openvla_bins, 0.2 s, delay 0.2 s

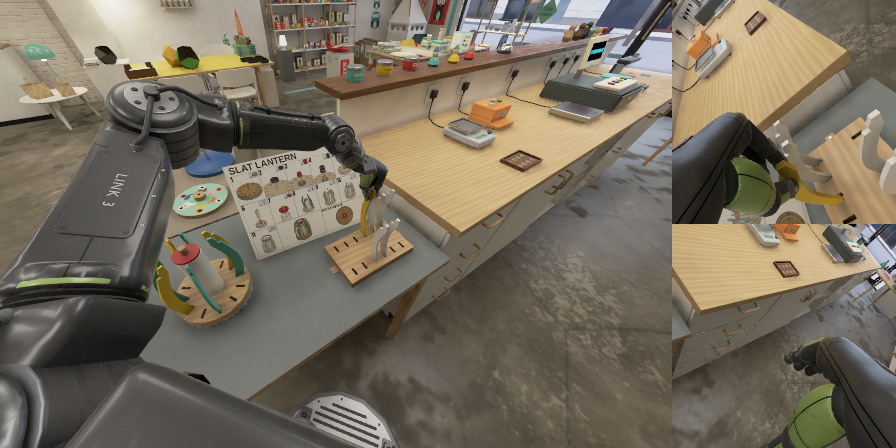R 422 51 243, 1 69 72, 53 -62 59, 96, tips 15 -12 123, 21 106 124, 4 106 125, -13 107 122, -28 104 102. L 97 -81 636, 1 69 73, -86 37 -34, 0, tips 15 -39 124, 16 -55 126, 6 -44 68, -10 -40 60, -20 -39 55. Base. Head 17 46. Camera 1407, 0 -70 -72

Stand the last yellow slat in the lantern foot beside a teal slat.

128 128 128 128 128 128 255 128 128 128 128 128 128 128 128 128 128 128 128 128 128 128 110 140 104 129 174 176 0 128 128 128 128 128 128 128 128 127 128 127 128 128 127 127 128 128 128 128 128
